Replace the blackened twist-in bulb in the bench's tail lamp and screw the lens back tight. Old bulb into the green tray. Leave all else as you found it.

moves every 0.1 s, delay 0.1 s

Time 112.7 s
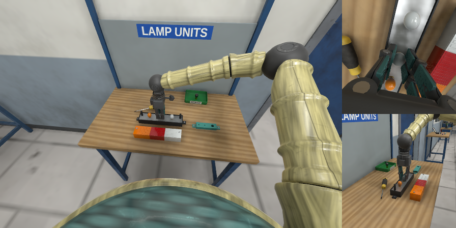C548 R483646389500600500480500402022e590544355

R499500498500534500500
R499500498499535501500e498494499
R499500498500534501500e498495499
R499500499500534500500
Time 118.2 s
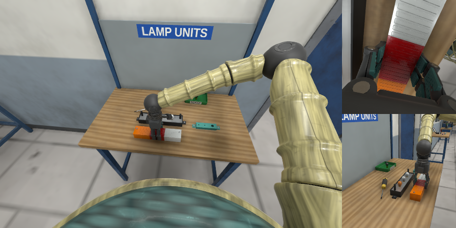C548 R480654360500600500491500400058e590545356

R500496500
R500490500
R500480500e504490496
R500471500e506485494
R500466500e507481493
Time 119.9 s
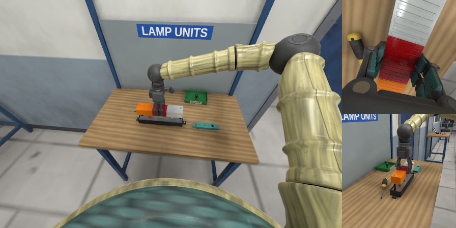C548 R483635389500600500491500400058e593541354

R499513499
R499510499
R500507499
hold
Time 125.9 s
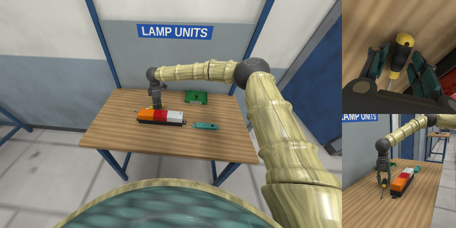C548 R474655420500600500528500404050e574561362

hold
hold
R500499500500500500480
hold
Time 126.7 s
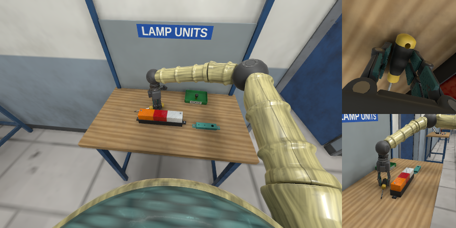C548 R474656420500600500528500404034e573561362

hold
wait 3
R500489500
R500476500e505490498
R500461500e506483497
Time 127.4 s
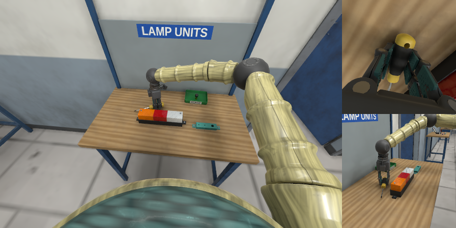C548 R474651420500600501528501404034e574559361

R499454501500497500500e501476497
R495453510501486496500e488476498
R489459519502473492500e473481500
R484471527505463490500e467485500
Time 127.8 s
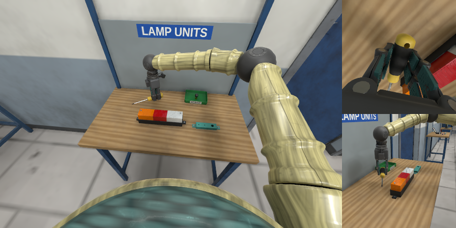C548 R471631424505600503548500412034e569549361

R483482530508458490500e468491501
R483487531511457491500e476494500
R483488531512457493500e485494499
R484493522514462494500e496493499
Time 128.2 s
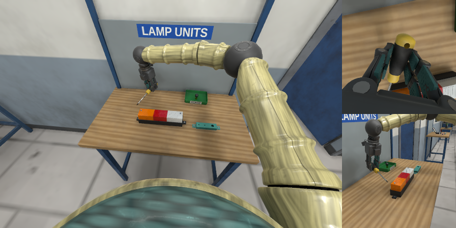C548 R464625438510597522591500459034e558546360

R487499512517469495500e507491498
R491506499518480496500e510488497
R495511488518490498500e509488497
R496512479515496498500e506487496
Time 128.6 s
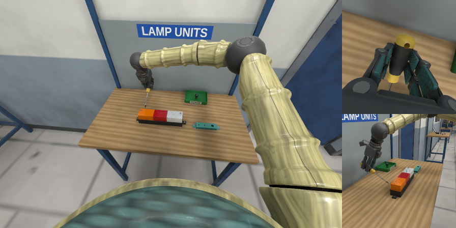C548 R460627438505587550599500490034e561541359

R496508474511498499500e502486496
R497498473501500500500e504489497
R498489474492500501500e507493498
R498485476486500501500e508495498
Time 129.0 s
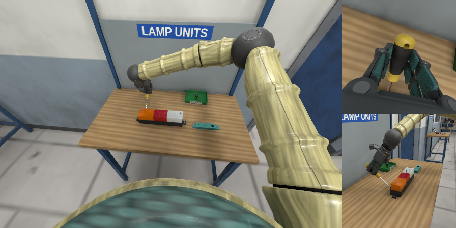C548 R459626427504584554600500491034e563536358

R498485476483500501500e507499499
R496485475482500502500e507501500
R496486474483500502500e506504501
R497488474483500502500
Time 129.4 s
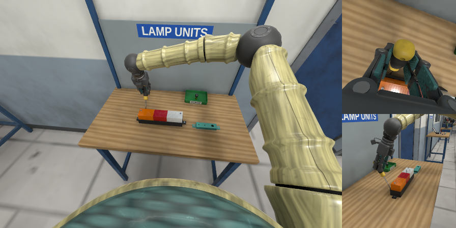C548 R458620416503595532600500491033e567536357

R498491474483500502500
R497492474484500501500
R497493475485500501500e502508502
R497490478487500501500e502508502
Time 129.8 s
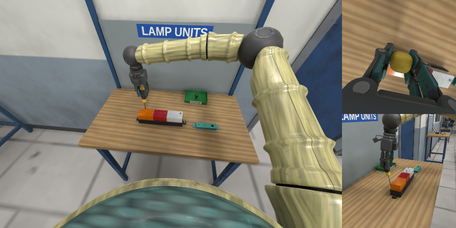C548 R457616405501599510600500491033e568537358

R498488483489500501490e502505501
R499483491493496501500e501499500
R499477497497490500500e500493498
R499467500499477500500e500490497
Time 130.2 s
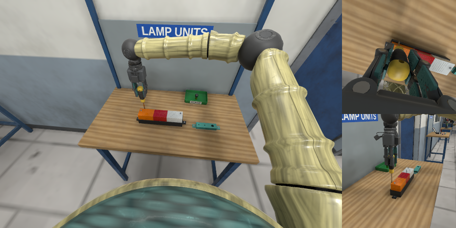C548 R456608400500600499600500499033e569537357

R499461499500465500500e501491497
R498462495500461500500e500492498
R495470490500463499500e499494498
R492484485500470500500e498497499
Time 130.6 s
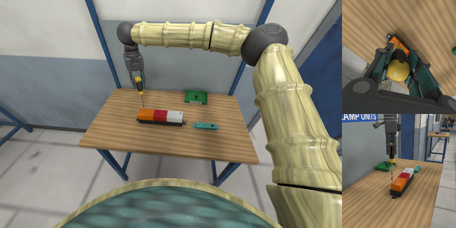C548 R455593398500600500586500551032e569534357

R491496482500479500500e499501500
R495500488500489500500
hold
hold
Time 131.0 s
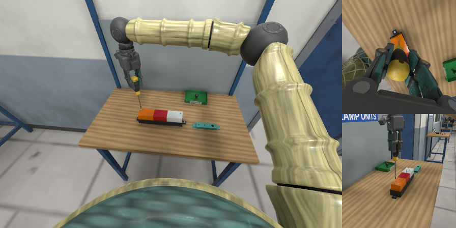C548 R453592393500600500574500567032e568534357

hold
R499500499
R499500499e500513504
Re500527508
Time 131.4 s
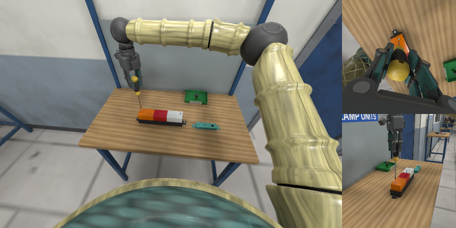C548 R453592393500600500574500567032e569536357

Re501531508
Re501531507
Re497531507
Re496531506
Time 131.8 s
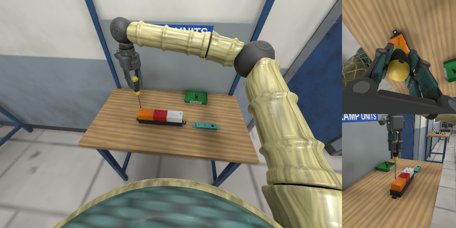C548 R453592393500600500574501567032e569550361

Re496531505
Re495530504
Re494522503
hold
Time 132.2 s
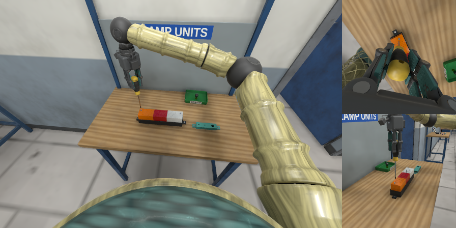C548 R453591393500600500574501567032e567562362

hold
hold
R498506501500501500500e502493499
R497512502500502500500e501488499
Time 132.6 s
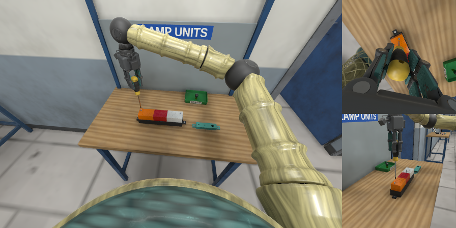C548 R453593393500600500575500567032e566561362

R497511501501500500500e501489499
R499508501e502491499
R500507500500499500500e504490498
R500507500500503500500e504491498
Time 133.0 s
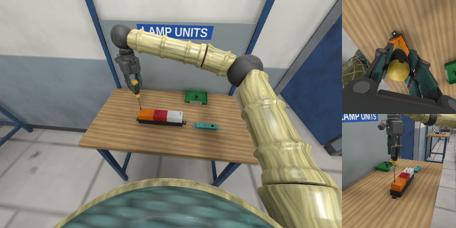C548 R452597394500600500574500567032e567557362

R500505500500521500500e501493499
R500504500500540500500e502495499
R500504500500548500500e501494499
R500504500500549500500e501495499
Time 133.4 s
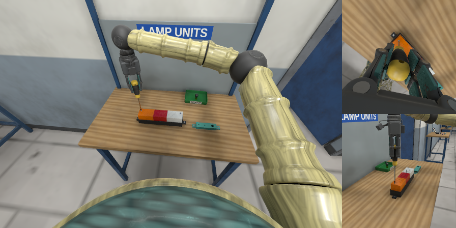C548 R452597394500600500597500523032e568553361

R500504499500550499500e500496499
R500504499500550499500e500495499
R500504500500550499500e500495499
R500504499500550499500e499495499
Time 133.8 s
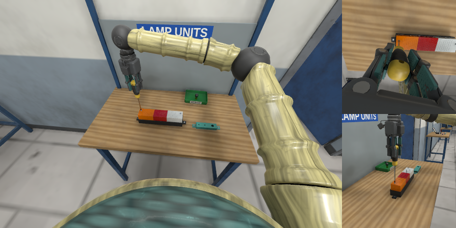C548 R452597394500600500587500451032e568550361

R500504499500550499500e498493499
R500504499500550499500e498493499
R500504499499550499500e498493499
R500504499499550499500e500492498
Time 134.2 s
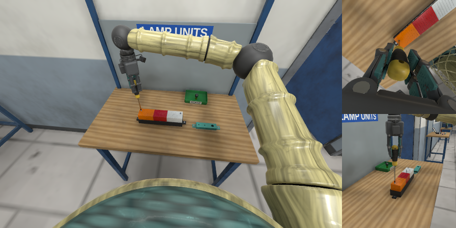C548 R452597394499600500529500404032e569547360

R500504499499550500500e500491498
R499504499499550499500e498492498
R499504499499550499500e496493499
R499504499499550499500e498492498
